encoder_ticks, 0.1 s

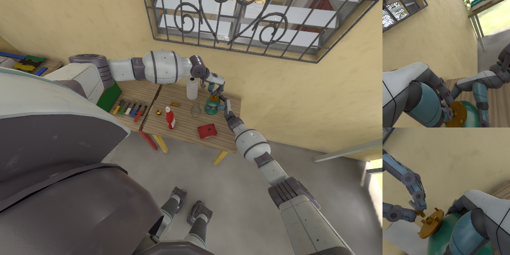R joints 49 13 -67 61 9 9 109, 722 208 84, 1 96 -26, 100 -2 -1, 99, tips 21 -9 153, 29 111 155, 6 109 155. L joints 65 52 -71 95 65 -38 1, 716 208 182, 5 -5 -100, -76 65 -7, 3, tips 21 -46 152, 33 -72 154, 8 -68 154. Torso joints 529. Base. Camera 131 33 834, 39 24 -89, 52 -85 0
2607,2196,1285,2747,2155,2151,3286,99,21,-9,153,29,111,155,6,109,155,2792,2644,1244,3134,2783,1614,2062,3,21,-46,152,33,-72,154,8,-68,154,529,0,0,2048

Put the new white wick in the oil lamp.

2608,2196,1284,2746,2156,2152,3288,84,23,25,157,29,81,153,7,95,153,2782,2649,1248,3130,2805,1641,2045,0,23,-60,147,32,-64,151,8,-63,151,529,0,0,2048
